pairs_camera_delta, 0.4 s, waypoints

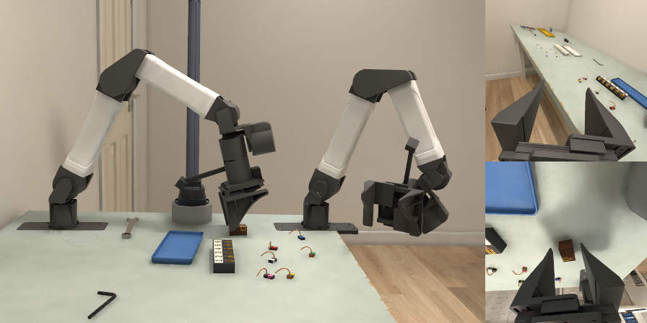R -29 142 1333, 21 96 18, -18 -14 97, 50. L 280 73 1168, -56 26 -79, -83 -14 54, 75. Camera 376, 2 -99 -16

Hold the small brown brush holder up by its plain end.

R: position x=+2 y=+9 z=+2 rotation rx=+0.0 ry=+0.0 rz=-0.2
